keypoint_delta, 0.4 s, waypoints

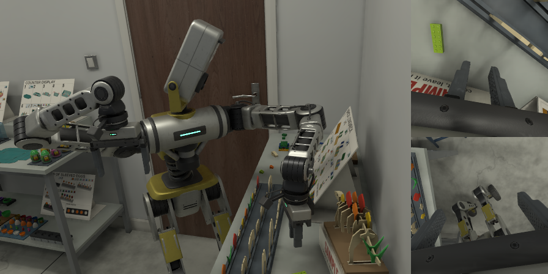R -246 352 775, 0 100 0, -100 0 4, 110. L 188 588 752, 0 100 0, -4 0 100, 30. Base. Camera 651, -3 34 94, 100 10 0

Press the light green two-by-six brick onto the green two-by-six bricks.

R500500500500501500500501500 L478518429494501497508500498 B500500500
